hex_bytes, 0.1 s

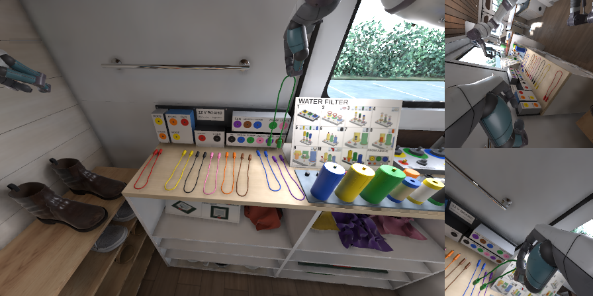R 198 77 457, 19 98 6, 17 -9 98, 0, tips 24 51 134, 28 67 135, 9 56 78. L -542 114 457, 5 76 65, -100 0 8, 17, tips 24 -32 134, 25 -84 135, 9 -54 92. Base. Head 0 35. Camera 454, 0 58 81, 100 0 0

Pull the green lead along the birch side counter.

7807EE7F88247FE7D7FFF7FF80C800800800800800800800800800800800800800DBC800800800800800800800800800800800800800800
